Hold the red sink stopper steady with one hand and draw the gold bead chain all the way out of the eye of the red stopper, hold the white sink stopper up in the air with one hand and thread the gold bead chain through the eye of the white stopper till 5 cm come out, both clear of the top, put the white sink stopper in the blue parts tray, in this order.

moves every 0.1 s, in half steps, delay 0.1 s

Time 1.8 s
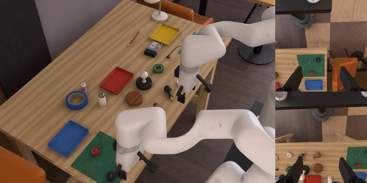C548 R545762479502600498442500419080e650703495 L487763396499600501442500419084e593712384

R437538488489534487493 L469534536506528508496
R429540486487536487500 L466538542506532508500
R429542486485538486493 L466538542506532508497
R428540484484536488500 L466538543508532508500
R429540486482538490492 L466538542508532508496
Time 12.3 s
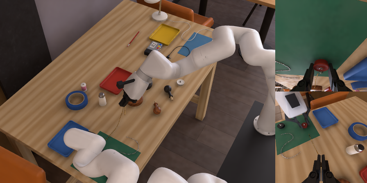C548 R477794496442574467451500587002e609719498 L447818450517591539408500540035e510729358

hold
hold
hold
hold
hold
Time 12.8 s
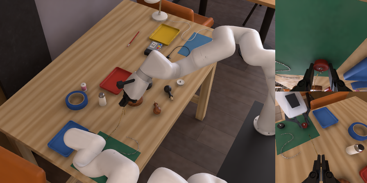C548 R477794496442574467451500587002e609719498 L447818450517591539408500540035e510729358

hold
hold
hold
hold
hold
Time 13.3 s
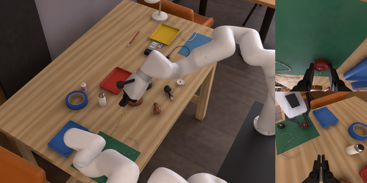C548 R477794496442574467451500587002e609719498 L447818450517591539408500540035e510729358

hold
hold
hold
hold
hold
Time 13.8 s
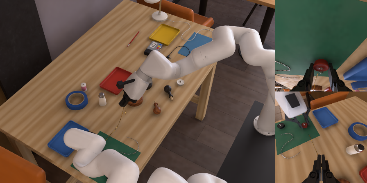C548 R477794496442574467451500587002e609719498 L447818450517591539408500540035e510729358

hold
hold
hold
hold
hold
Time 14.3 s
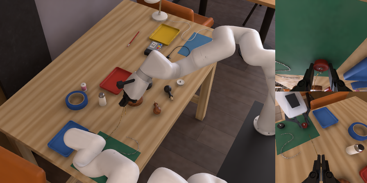C548 R477794496442574467451500587002e609719498 L447818450517591539408500540035e510729358

hold
hold
hold
hold
hold
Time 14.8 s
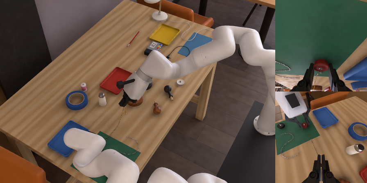C548 R477794496442574467451500587002e609719498 L447818450517591539408500540035e510729358

R502494500 L500502500500500500508
R502488500 L500502500500500500518
R503474503500502500500
R505464503500502498500 L500498500500500500509
R509452504500504498500
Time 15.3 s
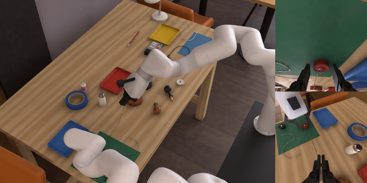C548 R478791496442574468451500587002e610718498 L447819450517591539408500540056e510729358

R511446505 L500496500
R513442505502502498500 L500490500
R512440509503504497500 L502480500
R513444505 L505468503500502502500e508490494
R511448505500504498500 L509464504499506504500
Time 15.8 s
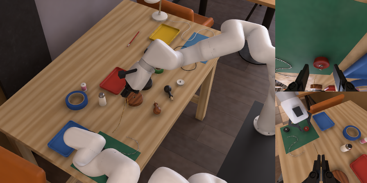C548 R480778498442576470454500589002e616714497 L447816450517591539408500540059e511728358

R509460504 L519462506496512507500
R507472504500502498500 L530460511495518511500
R505482505 L545458516494524517500
R505484503 L554460516493530521500
R506486501 L565468519490538524500
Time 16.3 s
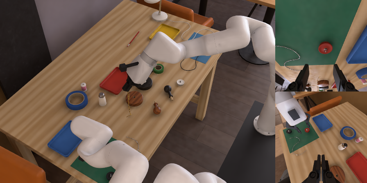C548 R482770499442577471456500590002e620712497 L454806452513593534415493552059e516723358

R505488503500502498500 L575476523489544528500
R505490503 L584484527489546530500
R503488503 L586484530489550532500e560462514
R506486501 L588486530488550534500e562464514
R505488503500502500500 L586486530488550534500
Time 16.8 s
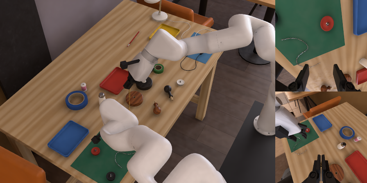C548 R483767499443577472456500590002e621711497 L472801458500597523444481580059e530713361

R507484504 L588486528489548532500
R507480506500504498500 L586486530487550532500
R511476505501504496500 L588488528486550534500
R517466508503504497500 L587486532488550534500
R522454511503506497500 L588488528489548532500
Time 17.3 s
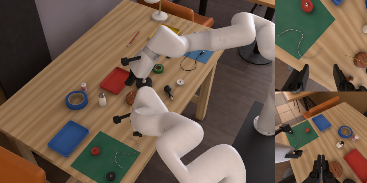C548 R486762500443578474459500591002e624710497 L495797466478596517492481598059e553704367

R526446514501508496500 L586490530489548532500
R532438513501508494500 L587490534489548532500
R535428518501510494500 L579490540491546531500
R541422519502510492500 L575492550492542525500
R542418522502512490500 L576496562493538521500
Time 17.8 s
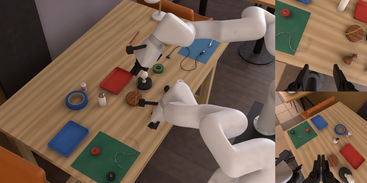C548 R493748504444580479465501594002e630707498 L513795473463591520530491595059e577705372

R542416524502512490500 L566500572494532517500
R542418522502512490500 L560502581497528514500
R544418522504512491500 L558508595498524508500
R544414522504512491500 L554512605499520504500
R543414520502510492500 L547516609500518502500
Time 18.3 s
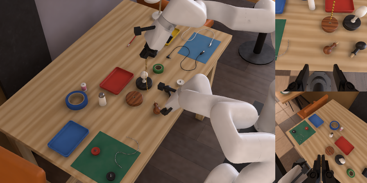C548 R503728509448584486475500597002e636705498 L529796493458587526553500585059e583708381

R540418521502510492500 L545516611502516500500
R541420519502510492500 L546516615502516500500
R537426519502510492500 L546518615502516498500
R531440515502510492500 L544518615502514498500
R526450514502508492500 L543522610502512498500e494562572
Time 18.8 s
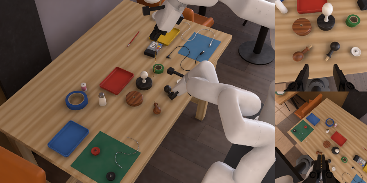C548 R513709514452587492483500599002e635706499 L540801519461587531564501577059e589720400

R521458509501506494500 L545522609502512498500e490568572
R515468507501504496500 L541524601502510500500e487572567
R509482504 L533522591502508500500
R505490503500502498500 L529520578
L523518563
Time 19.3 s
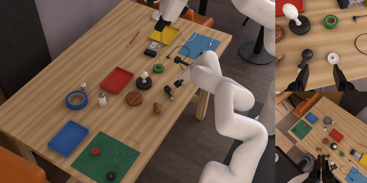C548 R517701516455589494487500599002e629708500 L550807543464587533570501572059e587737417

L520512550
L513510534
L508506520
L504502511
hold
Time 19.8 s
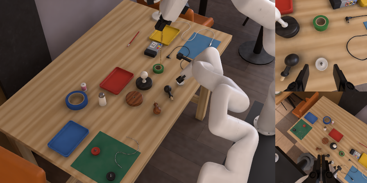C548 R518700516455589495488500599002e628708500 L554810552464587534570501572059e584750425

hold
hold
hold
hold
hold
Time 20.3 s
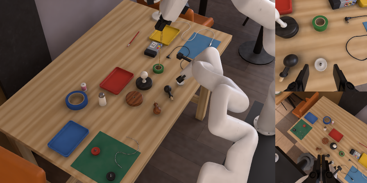C548 R518700516455589495488500599002e628708500 L554810552464587535570500571059e584750425

hold
L500500500
hold
hold
hold
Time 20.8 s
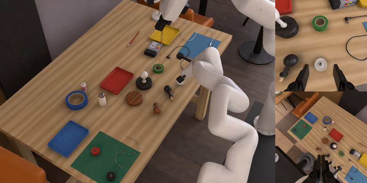C548 R518700516455589495488500599002e628708500 L554810552464587535570500571059e584750425

hold
hold
hold
hold
hold
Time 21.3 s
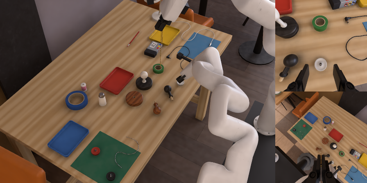C548 R518700516455589495488500599002e628708500 L554810552464587535570500571059e584750425

hold
hold
hold
hold
hold
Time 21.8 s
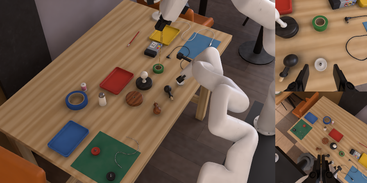C548 R518700516455589495488500599002e628708500 L554810552464587535570500571059e584750425

hold
hold
hold
hold
hold
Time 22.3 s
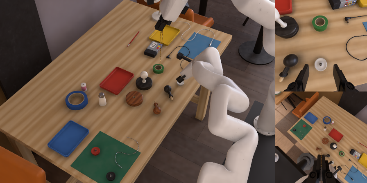C548 R518700516455589495488500599002e628708500 L554810552464587535570500571059e584750425

hold
hold
hold
hold
hold
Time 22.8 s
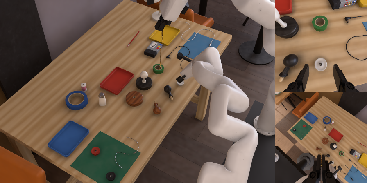C548 R518700516455589495488500599002e628708500 L554810552464587535570500571059e584750425

hold
hold
hold
L498506502
L497512505500502500497
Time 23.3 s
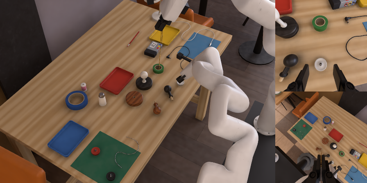C548 R518700516455589495488500599002e628708500 L554810552464587535570500571059e584750425

L492524508
L490530510502500500494
L490532510
L490532508500500500496
L490524506
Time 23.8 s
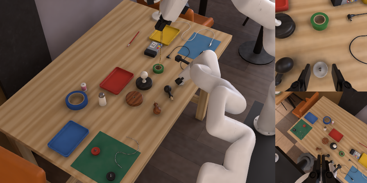C548 R518700516455589495488500599002e628708500 L552816554464587535570500571050e582754427

L495516503
L502508502
hold
hold
L498502500500500500494
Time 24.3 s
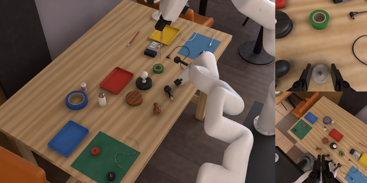C548 R518700516455589495488500599002e628708500 L551818555464587535570500571048e581757428

hold
hold
hold
L502500500500500500494
hold
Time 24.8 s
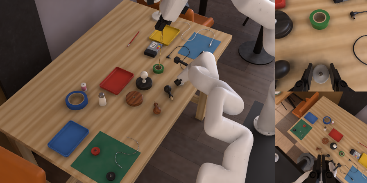C548 R518700516455589495488500599002e628708500 L551819555464587535570500571040e581757428

hold
hold
L500502500500500500495
hold
hold
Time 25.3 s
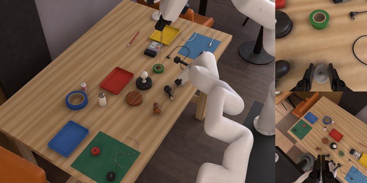C548 R518700516455589495488500599002e628708500 L551819555464587535570500571036e581757428

hold
hold
hold
hold
Le492494500
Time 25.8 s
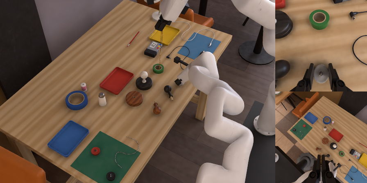C548 R518700516455589495488500599002e628708500 L551819555464587535570500571036e581757428

Le484490500
Le478488499
Le477488501
L498498498
L499490496e486484497
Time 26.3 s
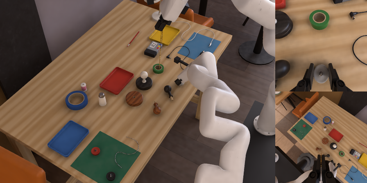C548 R518700516455589495488500599002e629708500 L551819555464586535570500571036e578755428

L500474492
L498454489
L500442484503498503500
L498442475508494510500
L491448467513492517500
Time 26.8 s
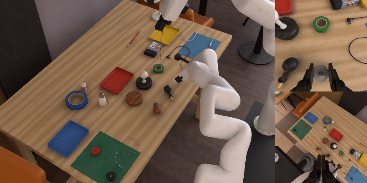C548 R518700516455589495488500599002e628708500 L551810552463586536570500572035e577748426

L486452462517490524500
L481458459518488529500e551452456
L481462457520488531500
L481460459521488533500
L478460460521488535500
